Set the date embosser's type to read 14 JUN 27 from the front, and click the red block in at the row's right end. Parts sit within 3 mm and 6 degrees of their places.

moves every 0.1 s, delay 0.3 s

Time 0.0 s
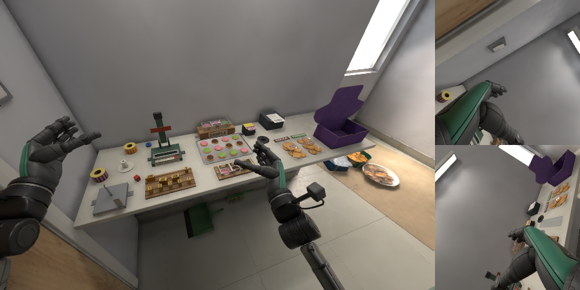C539 R524581339425483564563509577096t515488623i521606624m504606625r487607622l472604602e574605213 L421554328548483586587499451096t515512623i521394624m504394625r487393622l472396602e430607204

hold
B502497501
B508491505
B516481510
B524471516
B531463520
B537457523
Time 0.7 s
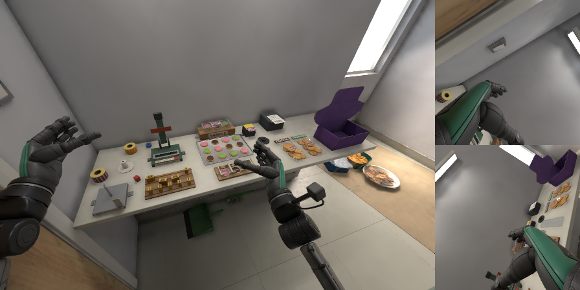C539 R524581339425483564564508577096t515488623i521606624m504606625r487607622l472604602e575605214 L421554328548483586587499451096t515512623i521394624m504394625r487393622l472396602e431607205

B542452526
B544449528
B545448529
B544449528
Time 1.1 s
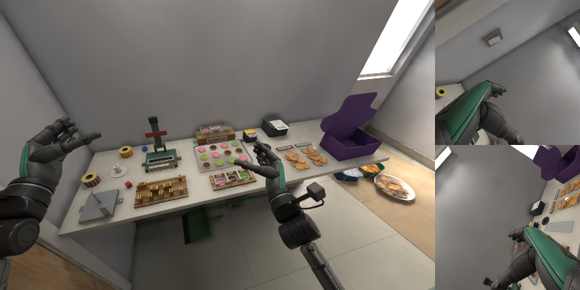C539 R524581339425483564564509577096t515488623i521606624m504606625r487607622l472604602e574605213 L421554328548483586587499451096t515512623i521394624m504394625r487393622l472396602e430607204

B542452526
B538457523
B532463520
B525470516
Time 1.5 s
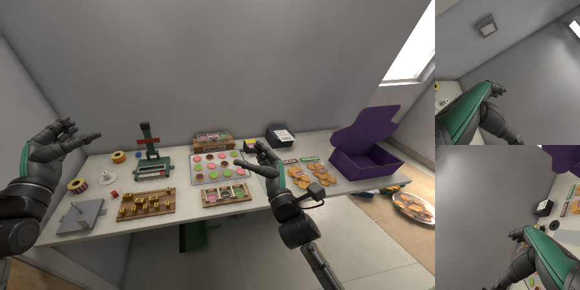C539 R524581339425483564563509577096t515488623i521606624m504606625r487607622l472604602e573605212 L421554328548484586587499451096t515512623i521394624m504394625r487393622l472396602e429607203

B517479511
B509489506
hold
hold
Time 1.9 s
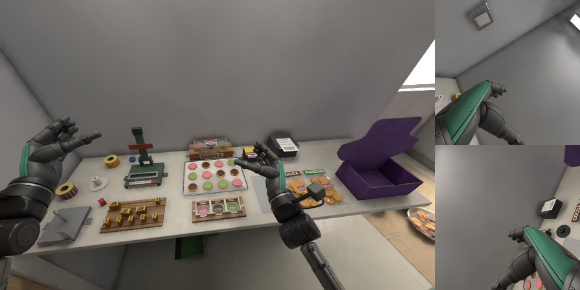C539 R524582339425483564563509577096t515488623i521606624m504606625r487607622l472604602e573605212 L421554328548484586587499451096t515512623i521394624m504394625r487393622l472396602e429607203

hold
hold
hold
hold
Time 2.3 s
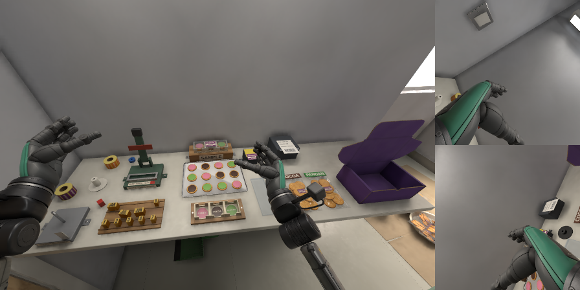C539 R524581339425483564563509577096t515488623i521606624m504606625r487607622l472604602e574605213 L421554328548483586587499451096t515512623i521394624m504394625r487393622l472396602e431607204

Li499500500m500508500r500503501
Li497500500m500530494r500525500l501510505
Li495500500m501552474r501555484l504540505
Li495500500m502550454r502558458l507562483
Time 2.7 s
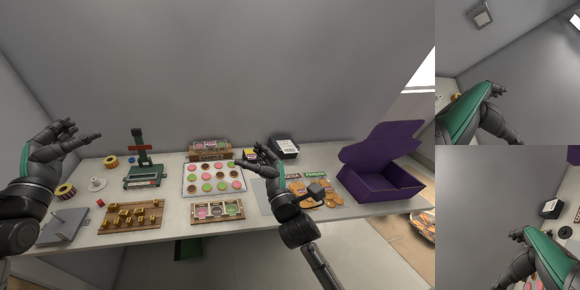C539 R524581339425483564563509577096t515488623i521606624m504606625r487607622l472604602e573605213 L421554328548483586587499451096t515512623i521394624m504396625r487394622l472396602e430607204

Lm502528458r502536448l506550456
Lr501511463l503522457
Ll500501478
Ll501500494
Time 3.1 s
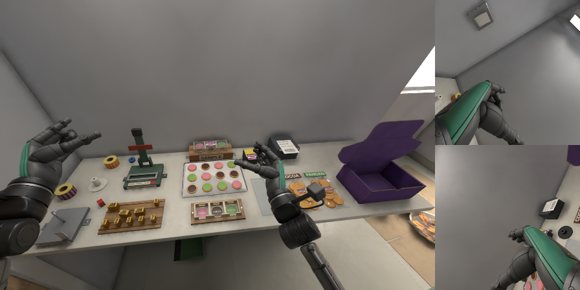C539 R524581339425483564563509577096t515488623i521606624m504606625r487607622l472604602e574605213 L421554328548483586587499451072t515512623i515395624m506455582r489459582l478459586e430607204

Ll501500498
hold
Ll500500498
Ll500500498
hold
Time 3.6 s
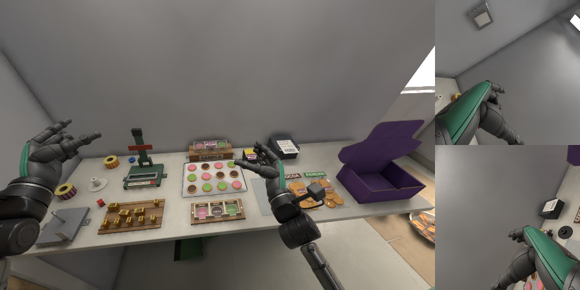C539 R524581339425483564563509577096t515488623i521606624m504606625r487607622l472604602e574605213 L421554328548483586587499451072t515512623i515395624m506456575r490460566l479461562e430607204

Lt500498501i500506502l500499498
L497506500499501501500t500493502i500513502
L493513501498502503500t500488501i500516501
L489519501496505506500t500487501i500511500
L488520501494507509500i500509500
L488518501492509512500i500512500
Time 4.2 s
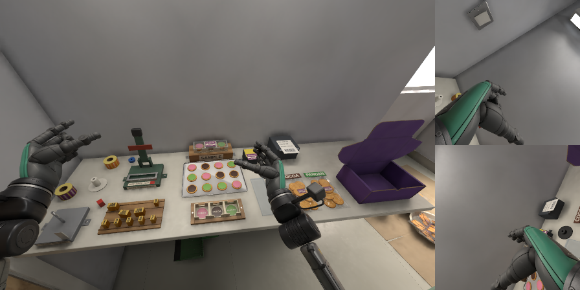C539 R524581339425483564563509577096t515488623i521606624m504606625r487607622l472604602e573605213 L420556328549485586587500450059t515506625i515408626m506456575r490460566l478461559e427606202

L490517502491510513500t500496499i500511500
L491515502491510513500t500492499i500511499
L491514501491510513500t500491500i500512500
L492513501491510513500t500491500i500505500
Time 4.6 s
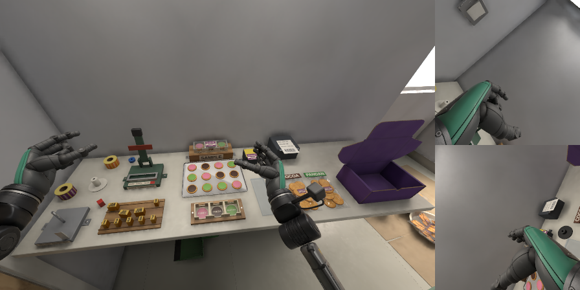C539 R524581339425483564563509577096t515488623i521606624m504606625r487607622l472604602e574605213 L415565329560502580579507440042t515496625i515422626m506456575r490460566l478461559e405593196

L492513501491510513500t500490500i500505500
L492513501491510513500t500490500i500503500
L493512501491510513500t500489500
L496511502492509511500t500493498i501509498m500500499r500500499e479446515
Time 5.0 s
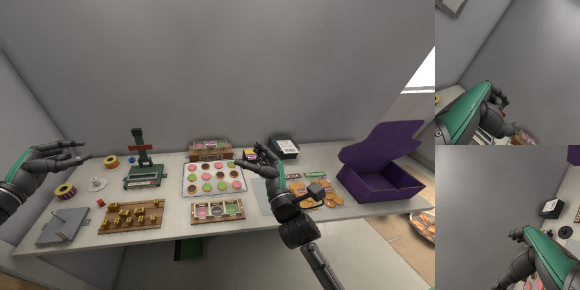C539 R524581339425483564563509577096t515488623i521606624m504606625r487607622l472604602e574605213 L412572328569524569568513428026t515484625i515431625m506456575r490460566l478461559e385570194

L498510502493507509500t500499500i500501500e489469512
L496508501495505507500t500499500i500501500e496487507
L496509500495506508500t501483496i502514495m500500498r500500498l501500499e498497506
L495511500493508510500t500498500i499500500m500500501r501500500l501500500e498501505
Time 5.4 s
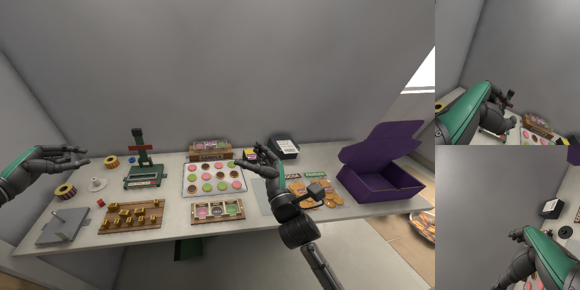C539 R524581339425483564563509577096t515488623i521606624m504606625r487607622l472604602e573605213 L410577329571542556556514418013t515475624i516438625m506456574r490460566l478461559e375549199

L495515499492510512500t500502500i499494501m500500501e498504507
L494517499491510512500t499507502r500500501e498505509
L494518498491510513500e498504509
L494519497492510513500e498502510
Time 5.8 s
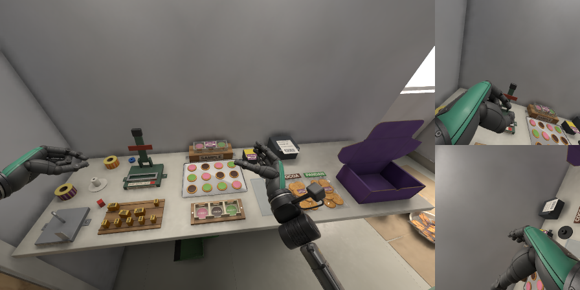C539 R524581339425483564563509577096t515488623i521606624m504606625r487607622l472604602e574605213 L408582328570556544545513412008t515470624i516438624m506456574r490460565l479461559e374548202

L495522494492510512500e499504509
L496524491492509512500e500506506
L497528489492508512500e500505504
L497534487493507511500
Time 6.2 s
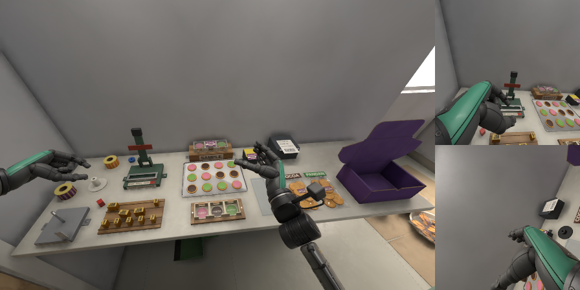C539 R524581339425483564563509577096t515488623i521606624m504606625r487607622l472604602e573605213 L406591326564572526530508405013t515473625i515434625m506456574r490460566l479461559e374550206

R500499500 L497538487494507509500
L495545487495505506500
L493550488497503504500
L491552489498502502500
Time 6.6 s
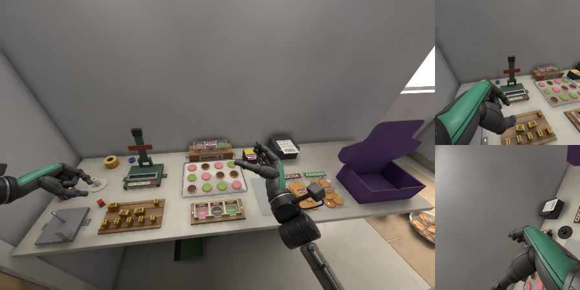C539 R524581339425483564563509577096t515488623i521606624m504606625r487607622l472604602e573605213 L404605320555583512518502402013t515473625i515434625m506456574r490460566l479461559e374551208

L491550491e497495514
L492541493500500501500e497495515
L494530496
L497516498
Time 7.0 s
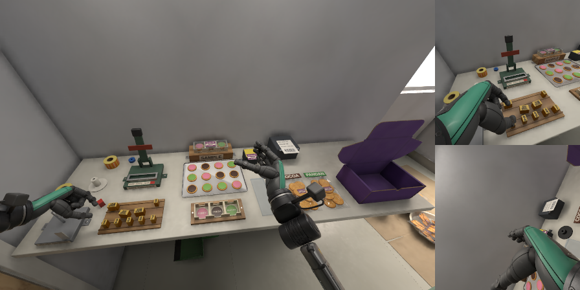C539 R524581339425483564563509577096t515488623i521606624m504606625r487607622l472604602e574605213 L401626316553585507515499401013t515473625i515434625m506456574r490460566l479461559e373550212

hold
hold
hold
hold
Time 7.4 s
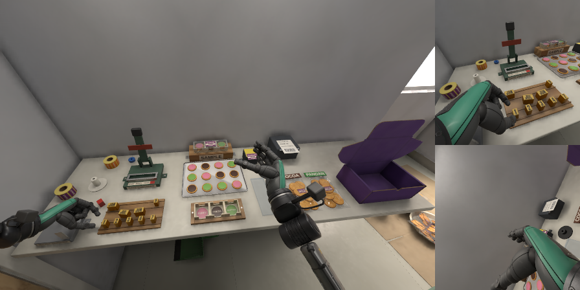C539 R524581339425483564563509577096t515488623i521606624m504606625r487607622l472604602e574605213 L399634314552585508515500401013t515473625i515434625m506456574r490460566l479461559e373551214

L501501500
L506505503500500501500
L510510506500501502500
L509515505
L505518502
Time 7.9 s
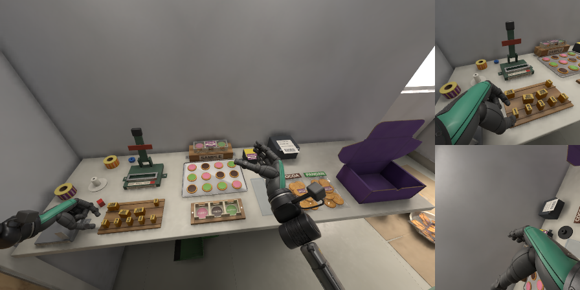C539 R524581339425483564563509577096t515488623i521606624m504606625r487607622l472604602e574605213 L399634314552585508515500401013t515473625i515434625m506456574r490460566l479461559e372551215

L502513500
hold
hold
hold
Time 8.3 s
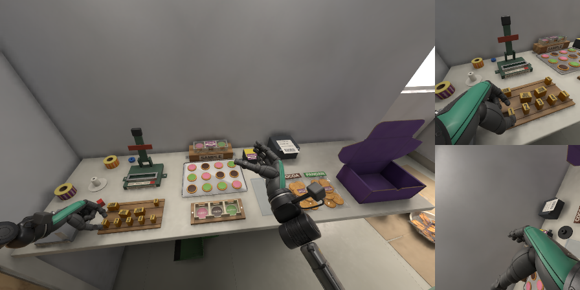C539 R524581339425483564563509577096t515488623i521606624m504606625r487607622l472604602e574605213 L402640316550586507514500401013t515473625i515434625m506456574r490460566l479461559e374558216

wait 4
Lt500493500i500504500
hold
Lt500494500
Lt500499499
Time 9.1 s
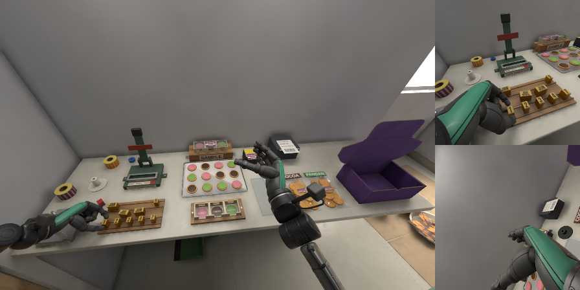C539 R524581339425483564563509577096t515488623i521606624m504606625r487607622l472604602e574605213 L402641316550586507514500401012t515473625i515434625m506456574r490460566l479461559e374558216

Lt501494498i501505499m500500499
Lt501488496i502511497m500500497r500500497l500500498
Lt501484495i502515495
L500499500m500500497r500500497l501500497
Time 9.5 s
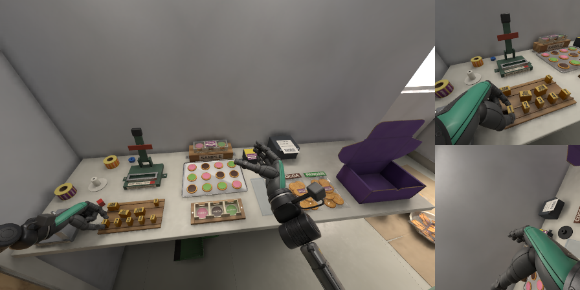C539 R524581339425483564563509577096t515488623i521606624m504606625r487607622l472604602e574605213 L402641316550586507514500401006t515468625i515437625m506456574r490460566l479461559e374558216

L500494500m500500497r500500497
L500485500t502485495m500500497l501500498
L501476504m500500497r500500497l500500498
L502468511
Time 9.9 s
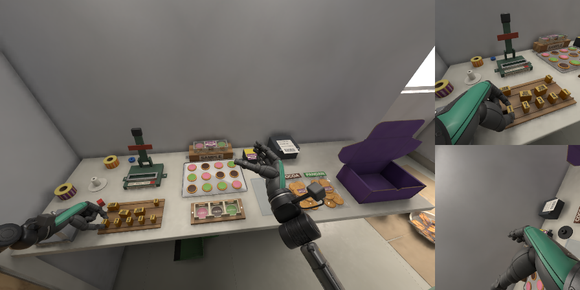C539 R524581339425483564563509577096t515488623i521606624m504606625r487607622l472604602e574605213 L402641316550586507514500401004t514466624i515438625m507456571r490460563l479460556e374557216

L502471522m500500497r500499497l500500498
L502482536
L503494546m500500497r500499498l500499498
L504499551
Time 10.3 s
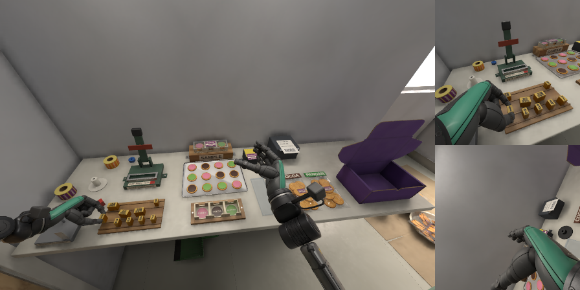C539 R524581339425483564563509577096t515488623i521606624m504606625r487607622l472604602e574605213 L403630319550586507514500401004t515466624i515438625m507456567r490460560l479460554e372550218

L504500552m500499498r500499499
L504500552
L504501551r499499499l500499499
L504505549
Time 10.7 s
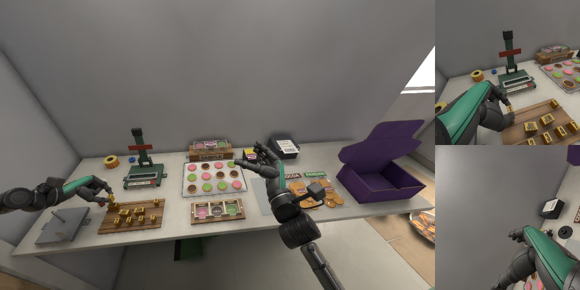C539 R524581339425483564564509577096t515488623i521606624m504606625r487607622l472604602e574605213 L404628337551586506514499401004t515466624i515438625m507456564r490459557l478459552e380571230

L503508542
L502509532m500500499r500498499
L500507520
L500504509
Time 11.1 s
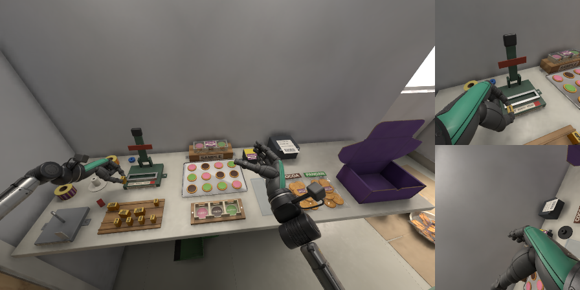C539 R524581339425483564564509577096t515488623i521606624m504606625r487607622l472604602e574605213 L406629358551586506513499401004t515466624i515438625m507455563r490458556l478458551e390579249

hold
hold
hold
hold
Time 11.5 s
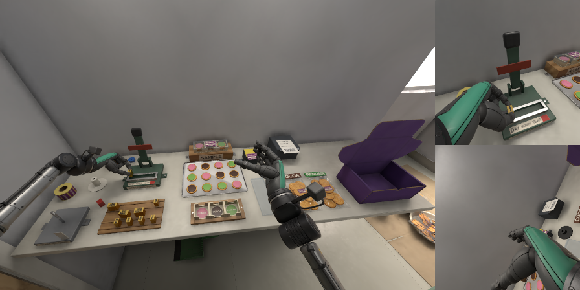C539 R524581339425483564563509577096t515488623i521606624m504606625r487607622l472604602e574605213 L407632365550586506514499401004t515466624i515438625m507455562r490457556l478458551e394579255

L498505498500499500500
L496510497500498500500
L496513497
L498512499
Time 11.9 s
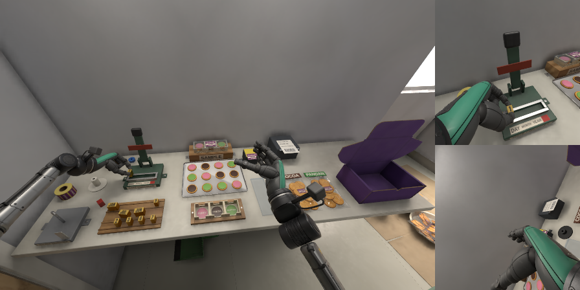C539 R524581339425483564563509577096t515488623i521606624m504606625r487607622l472604602e574605213 L406632365550586507514500401004t515466624i515438625m507455562r490457556l478458551e394580255

L500509499
hold
hold
hold
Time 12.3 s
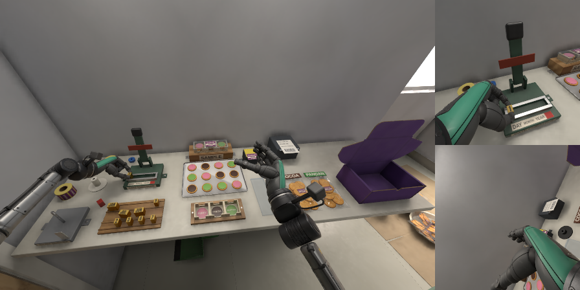C539 R524581339425483564563509577096t515488623i521606624m504606625r487607622l472604602e574605213 L405637364550586508516500401004t515466624i515438625m507455562r490457556l478458551e395581255

Lt501493498i501508498
Lt500501500i500501500
Li500499500
Lt500502500i500499500
L500500500t500502500i500499500
